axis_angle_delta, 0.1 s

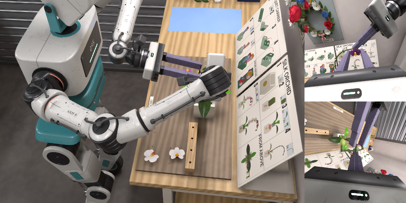R 569 -87 363, -1 77 -64, 0 64 77, 0. L 520 -85 364, 97 1 -23, 1 -100 -1, 42. Base. Camera 549 -896 1149, -15 64 -75, 99 16 -6

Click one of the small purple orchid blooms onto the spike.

right position: 0.0 0.0 0.0; gripper: 0.0
left position: 0.0 0.0 0.0; gripper: 4.1
base: 0.0 0.0 0.0
